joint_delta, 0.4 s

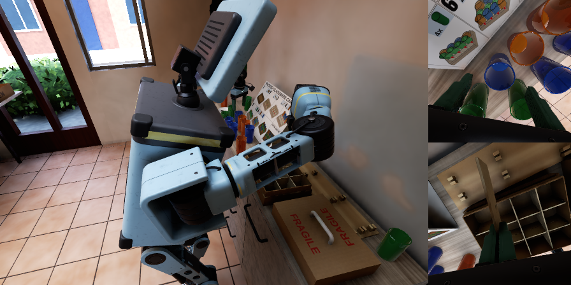R joints 122 -3 -97 63 105 -89 -101, 516 68 193, 0 1 -100, -22 -98 -1, 2. L joints 115 79 -94 84 -89 93 -57, 440 580 143, 0 0 -100, -88 -48 0, 81. Torso joints 467. Base. Camera 26 -582 689, 17 81 -56, 97 -23 -3

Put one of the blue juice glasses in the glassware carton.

R494451517471491490425498 L500500500501500500500500 B500500500
